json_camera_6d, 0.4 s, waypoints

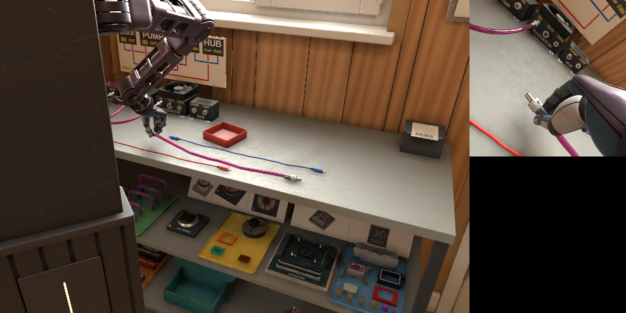R -261 -75 1285, -2 88 48, 44 -42 79, 6, tips 18 32 104, 16 52 105, 4 48 105, -8 35 47, -18 35 43. Base. Camera 592, 2 -88 -48
{"arm": {"position": [-0.261, -0.075, 1.285], "rotation": [-0.897, -0.226, 0.380, 0.442, -0.423, 0.791], "gripper": 0.006, "thumb": [0.018, 0.032, 0.104], "index": [0.016, 0.052, 0.105], "middle": [0.004, 0.048, 0.105], "ring": [-0.008, 0.035, 0.047], "little": [-0.018, 0.035, 0.043]}, "base": [0.000, 0.000, 0.000]}

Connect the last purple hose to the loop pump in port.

{"arm": {"position": [-0.259, -0.106, 1.265], "rotation": [-0.893, -0.224, 0.389, 0.437, -0.235, 0.868], "gripper": 0.000, "thumb": [0.019, 0.070, 0.079], "index": [0.016, 0.029, 0.094], "middle": [0.004, 0.030, 0.094], "ring": [-0.008, 0.036, 0.047], "little": [-0.018, 0.035, 0.042]}, "base": [0.000, 0.000, 0.000]}
